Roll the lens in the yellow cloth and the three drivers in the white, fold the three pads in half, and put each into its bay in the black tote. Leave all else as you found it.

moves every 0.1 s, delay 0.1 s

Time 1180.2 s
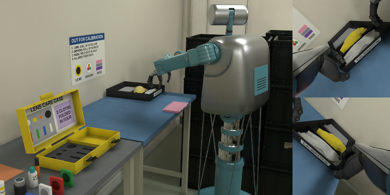C515 R535634876499600495406500534041t515519624i521574625m504574625e625586842 L518633825503600505589500454037t515481624i521429625m504429625e526583738

Rt500501500i500499500m500499500 Lt500492499i500506499m500503500
R500500500t500507499i500495499m500497499 Lt500499500i500501500m500501500
Rt500501500i500499500m500499500 Li500498500m500499500
Rt500505499i500496499m500498499
Rt500499500i500502500m500501500 B501500500
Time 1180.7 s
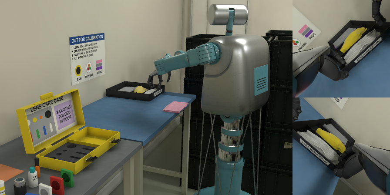C515 R536634877499600495406500534030t515525624i521568625m504569625e625586842 L518633825503600505589500454029t515476624i521432625m504431625e526583739

R500500500 B510503500
B524508499
B536513499
B540514499
B535512499
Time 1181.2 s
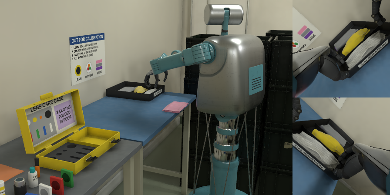C515 R527634880498600495406500535031t515524624i521570625m504570625e616586846 L509633829503600505589500454032t515477624i521430625m504429625e517583743

B523508500
hold
hold
L502498499500500501500
hold
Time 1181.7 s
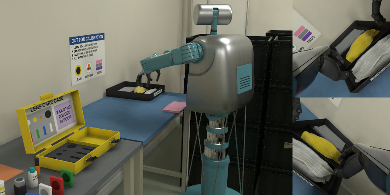C515 R517634885499600495406500535031t515524624i521570625m504570625e606586850 L498633833503600505589500454032t515477624i521430625m504429625e507583747

hold
hold
hold
hold
hold
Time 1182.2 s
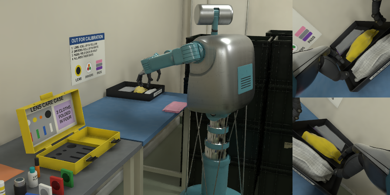C515 R517634885499600495406500535031t515524624i521570625m504570625e606586850 L499633833502600505589500454032t515477624i521430625m504429625e507583747

B502500503
B510502515
B519504530
B524505537
B521505532
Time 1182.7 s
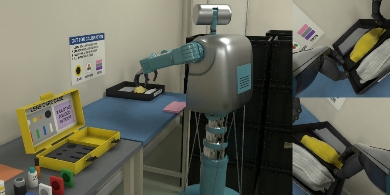C515 R507634882498600495405500530032t515524624i521570625m504570625e597586852 L491633830502600505591500458032t515477624i521430625m504429625e503583744

B511502516
hold
hold
hold
hold
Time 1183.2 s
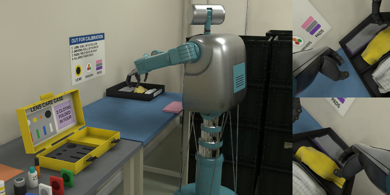C515 R493634879499600495403500525032t515524624i521570625m504570625e585586854 L480633826502600505593500464032t515477624i521430625m504429625e497583741

hold
hold
R503500501500501498500 L502500501
R506500503500501496500t500499500 L503500503500501500500
R508500504500502495500 L505500504500502500500
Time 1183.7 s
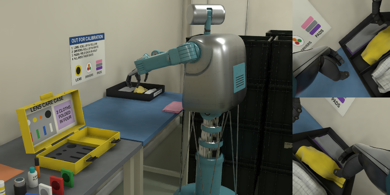C515 R493634879500600495403501525032t515524624i521570625m504570625e585586854 L480633826502600505593500464032t515477624i521430625m504429625e498583741

R510501505499502494500 L506500505500502500500
R510501505499502493500 L506500505500502500500
R511501504499502492500i500501500m500501500 L507500506500503500500
R512501504499502492500 L508500506500503500500
R513501504499502492500 L508500506500503500500m500501500
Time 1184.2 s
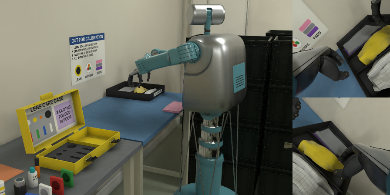C515 R499635881512599494405513528032t515523624i521570625m504570625e584584855 L483633829502600505592500460032t515477624i521430625m504429625e499583743

R513502504499503492500 L508500507500503500500
R512502503499503492500 L509500507500503500500
R511502502499502492500 L509500507500503500500e503496506
R510502501498502493500 L508500507500503500500t500499500e502494506
R509503500498502494500 L508499507500503500500e503494506
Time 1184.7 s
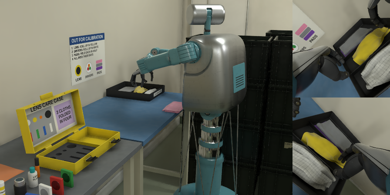C515 R506635883526596491409527532033t515523624i521571625m504571625e583581854 L488633832502600504589500455031t515477624i521430625m504430625e501582745

R510504500498502494500 L508500507500503500500e503494505
R510506500497502493500 L507500507e503494504
R510508499497502493500 L506500505500502500500e502495504
R508508499498502494500 L506500505500502500500e502497503
R508509499498502495500 L505500504500502500500t500499500e502498503
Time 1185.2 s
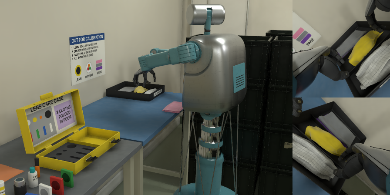C515 R512638883537592485415540534033t515523624i521571625m504571625e580580853 L492633836502600504587500451031t515476624i521430625m504430625e503579748

R508508499499501496500 L504500503t499500500i500501500
R508508498499501498500 L503499502500501500500
R507508498
R506508498 L501500501
R504507498
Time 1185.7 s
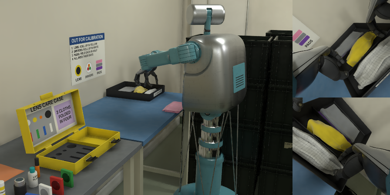C515 R516642882541589482418545535033t515523624i521571625m504571625e581582853 L494633837502600504586500449030t515475624i521431625m504430625e504579749

R504507498
R504506498
R503504499
hold
R500501500
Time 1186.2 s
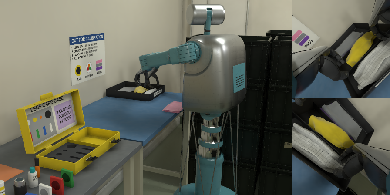C515 R518646881541589482418545535033t515523624i521571625m504571625e584585854 L494633837502600504586500449030t515475624i521431625m504430625e504579750

hold
hold
R501502500502500502500
R502504499503500506500
R503506499503500508500
R504507499503500507500m500500501
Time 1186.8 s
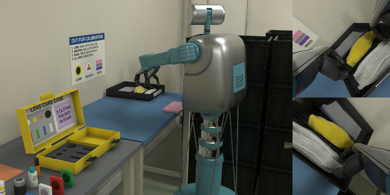C515 R519647881538591484416541536033t515523624i521571625m504571625e588587856 L494633837502600504586500449030t515475624i521431625m504430625e504579750

R503507499502500505500
R503508499501500504500
R503507499501500503500m499503501
R502506499m499505501
R501505499m499506501
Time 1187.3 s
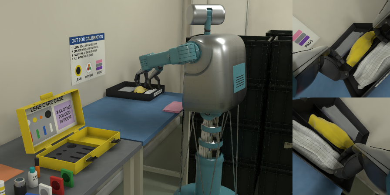C515 R520649880528595488412530538031t515523624i521571625m504567625e597591858 L494633837502600504586500449030t515475624i521431625m504430625e504579750

R502505500499500498500m500507501
R502505500498500496500
R502504499497500495500m500508502
R502504499497500495500m500508502
R502504499498500495500m500505501
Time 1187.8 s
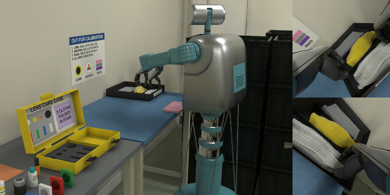C515 R521650880530595487413533537032t515523624i521571625m504569625e596591858 L494633837502600504586500449030t515475624i521431625m504430625e504579750

R502504499498500495500
R503503499497499494500i500499500m500502500
R503503499497499495500t500503500m500499500
R501502499498500496500t501506500i500497500m500498500
Rt501506499
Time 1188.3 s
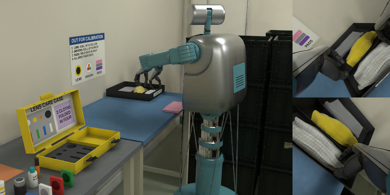C515 R522650879537592484416540536032t515523624i521570625m504570625e593590857 L494633837502600504586500449030t515475624i521431625m504430625e504579750

Rt500498500i500501500m500502500
Rm500503500
Rm500504501
Rm500504501
R500501500
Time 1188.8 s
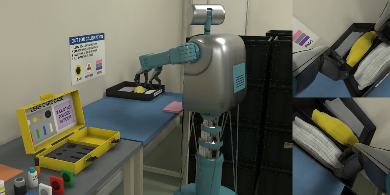C515 R523650879538591483417542536031t515524624i521571625m504569625e592590857 L494633837502600504586500449030t515475624i521431625m504430625e504579750

hold
Ri500499500m500501500
R500500500t500503500m500499500
R500499500t500507499i500497500m500498499
R501498500t501511498i500494499m500496499
R501497500
R502497499t501508498i500495499m500496499
R501497499t499493502i500503501m500502501
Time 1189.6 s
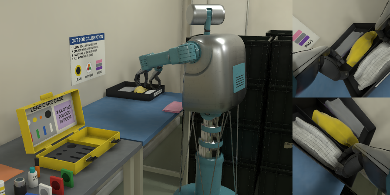C515 R523650879539591483417542536018t516533622i521565624m504566624e593590857 L494633837502600504586500449030t515475624i521431625m504430625e504579750

R501497499t499496502i500502501m500501501
R501497500t499495502i500502501m500500501
R501497500t500500501m500499500
R501497500t500506498i500496499m500498499
R500497500t500501500i500496500m500497500
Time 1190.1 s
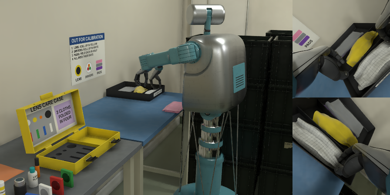C515 R524648879539591483417542536022t515530624i521566625m504566625e594589858 L494633837502600504586500449030t515475624i521431625m504430625e504579750

R500498500t500503499i500499500m500499500
R500498500t500498501i500501501m500500501
R501497500i500501500
R500497500t500504499i500496499m500498499
R500498500t500501500i500498500m500498500
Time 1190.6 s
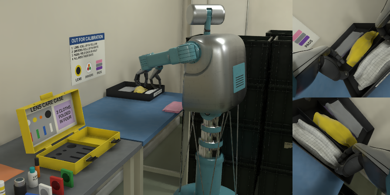C515 R524647879539591483417542536018t515532624i521564625m504564625e594589858 L494633837502600504586500449030t515475624i521431625m504430625e504579750

Rt500502500i500499500m500499500
Rt501508498i500496499m500497499
Rt500499500i500501500m500499500
Rt500504499i500497499m500498499
Rt499495502i500501501m500500501
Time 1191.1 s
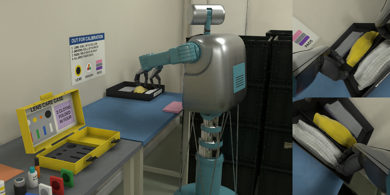C515 R524646879539591483417542536010t516537623i521561625m504561625e594589858 L494633837502600504586500449030t515475624i521431625m504430625e504579750

Rt500501500
Rt500505498i500497499m500498499
Rt500498500i500500501m500499500
Ri500501500
Ri500502501m500501501
hold
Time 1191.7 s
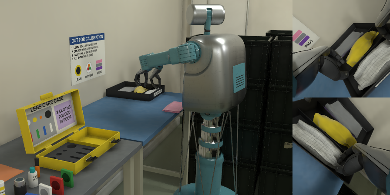C515 R524646879539591483417542536011t515534624i521561625m504560625e594589858 L494633837502600504586500449030t515475624i521431625m504430625e504579750

Rt500498501m500501500
R500500500499500497500
R499500500497500493500t500498500i500501500m500502500
R498499500496500492500t500499500m500501500
R499499500497500492500m500501500
R501498500498500493500t500498500i500503500m500502500
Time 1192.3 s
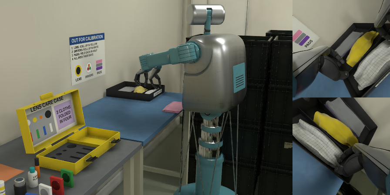C515 R524646878546587480420550534016t515531624i521562626m504562625e588586856 L494633837502600504586500449030t515475624i521431625m504430625e504579750

R501498499498500495500t500499500i500502500
R502498499499500497500t500495500i500505500m500505500
R503498499499500498500t500499500i500501500m500501500
R504498499499500498500t500494500i500506500m500506500
R504498498t500499500i500501500m500501500
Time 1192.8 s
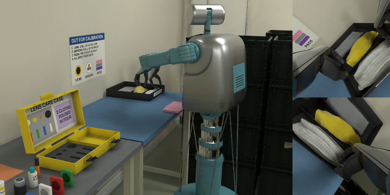C515 R525645878553582477425558532023t515528624i521566626m504566625e583584854 L494633837502600504586500449030t515475624i521431625m504430625e504579750

R504498498t500494500i500506500m500506500
R505499498t501499500i500501500m500501500
R505500498t501495500i500505500m500505500
R505500498501500501500t500499500i500501500m500501500
R504500498t500495500i500504500m500504500
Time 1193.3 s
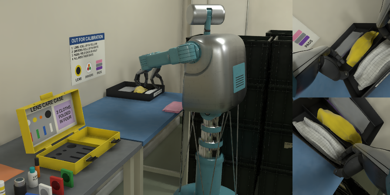C515 R527644877554581477425558532032t515524624i521571626m504571625e586585855 L494633837502600504586500449030t515475624i521431625m504430625e504579750

R504499499t500498500i500501500m500501500
R504500498t500497500i500502500m500502500
R504501498t500499500
R504501498t500498500i500502500m500502500e505498504
R504500499
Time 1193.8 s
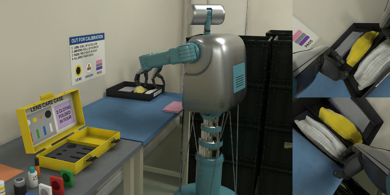C515 R530644876553582477425557533039t515520624i521574626m504574625e590586857 L494633837502600504586500449030t515475624i521431625m504430625e504579750

hold
R502501499
hold
hold
hold
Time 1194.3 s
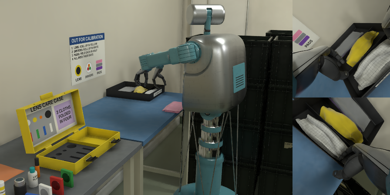C515 R531644876553582477425557533042t515519624i521575626m504575625e592586858 L494633837502600504586500449030t515475624i521431625m504430625e504579750

R500501500 L499500499
R499502500 L499500498500501500500
R498503499 L499500497
R497503499 L499500496501501499500
L499499496
R498501500 L499499496
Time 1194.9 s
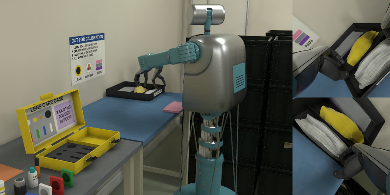C515 R530645875553582477425558532042t515519624i521575626m504575625e591586858 L494633836503600505585500447030t515475624i521431625m504430625e502579748

R497501499 L498499495500501500500
R497501498 L498499495
R497500496 L498500495500501500500
R497499496 L499500494501501500500
R497500495 L499500494501501499500
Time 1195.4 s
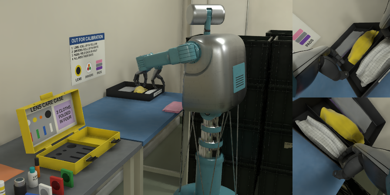C515 R529646874553582477425557533042t515519624i521575626m504575625e590586857 L493633833503600505584500446030t515475624i521431625m504430625e500579745

R496500494 L499499495500501499500
R496500494 L498499495500501500500
R497499494 L498499495500501500500
R497499492 L498500494500501499500
R496500491 L499500495
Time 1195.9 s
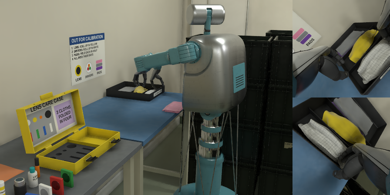C515 R527645871553582477425557533042t515519624i521575626m504575625e589587856 L492632831504600506583500445030t515475624i521431625m504430625e497580742

R495500491 L499500496501501500500
R495499491 L499499496
R496499492 L499499496500501500500
R496500493 L499500497
R497500494 L499500498500501499500
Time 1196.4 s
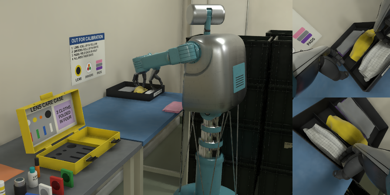C515 R524645866553582477425557533042t515519624i521575626m504575625e588587855 L491632828504600507582500443030t515475624i521431625m504430625e495580739

R498500495 L499500498
hold
hold
hold
R500498501500500501500t500501500i500499500m500499500
R500497502t500502500i500498500m500498500
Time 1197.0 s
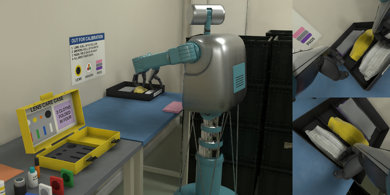C515 R524645865553582477425557533042t515519624i521575626m504575625e587588855 L491632828505600507582500443030t515475624i521431625m504430625e494580738

R500496503501500502500t500505500i500497500
R499495504501500502500t500502500m500498500
R499494505501500502500t500503500i500497500
R499493505501500503500t500499500i500499500
R499493504501500504500t500499500m500499500
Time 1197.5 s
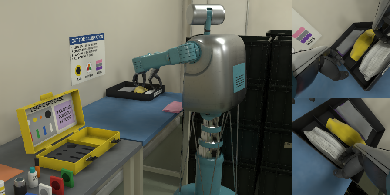C515 R523643866550584478423555533036t515522624i521572626m504573625e589587856 L491632828505600507582500443030t515475624i521431625m504430625e494580738

R498494505502500505500t500499500i500499500
R497494506503500506500t500501500m500499500
R496493506503500506500t500501500
R496492506503500507500m500499500
R496492506503500508500
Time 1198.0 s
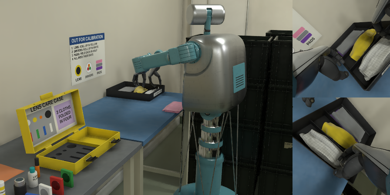C515 R522639870542589482418546535034t515522624i521571626m504572625e592587858 L491632828505600507582500443030t515475624i521431625m504430625e494580738

R496493506503500507500t500501500m500499500
R496494505503500506500
R497495504502500505500
R498496503501500505500
R499498502
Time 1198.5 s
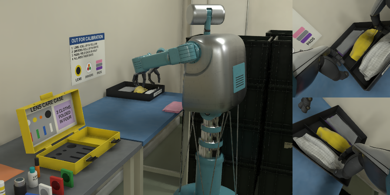C515 R519636873531594487413533537033t515523624i521571626m504571625e597587860 L491632828505600507582500443030t515475624i521431625m504430625e494580738

hold
hold
hold
R501501502500500498500t500502500i500498500m500499500
R502503504499500497500t500507499i500495499m500498500
